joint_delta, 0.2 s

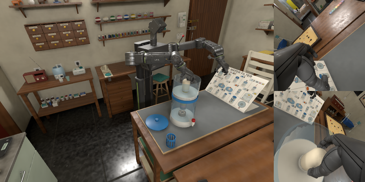R joints 117 49 -109 92 110 -56 -6, 570 -179 1112, -1 -3 -100, 70 72 -3, 58, tips 13 4 104, 20 74 105, 6 75 105, -8 34 55, -18 33 49. L joints 104 47 -101 87 83 -57 30, 631 211 1064, 0 -1 -100, -97 26 0, 34, tips 13 -7 93, 13 -71 93, 5 -37 62, -8 -34 56, -18 -33 50. Torso joints 723. Base. Camera 1044 -946 1570, -70 50 -52, 61 79 -7

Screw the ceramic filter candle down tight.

R407446595326693332037499t500500500i500500500m500500500r500500500l500500501 L500500500500501499499501t500500500i500500500m500500499r500500499l500500500 B500500500
